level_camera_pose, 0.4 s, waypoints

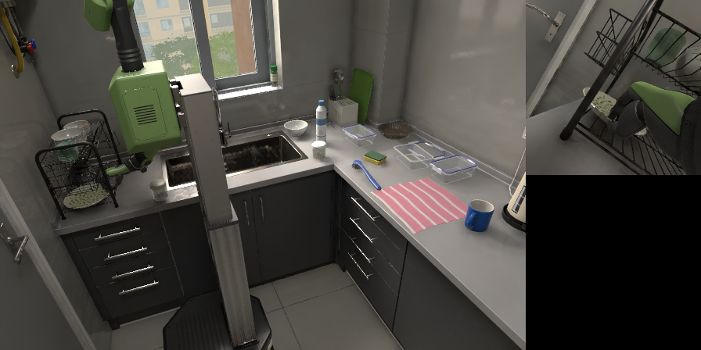R -803 823 1356, -47 83 -29, -74 -56 -38, 0, tips 14 40 123, 20 52 122, 4 54 119, -12 55 121. Base. Camera 1710, -4 51 86, 100 8 0
R299706589453583471426444462000t500500500i500500500m500500500r500500500 B500500500

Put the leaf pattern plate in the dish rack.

R299706589454584471425446463000t504529485i499479488m501494497r500499500
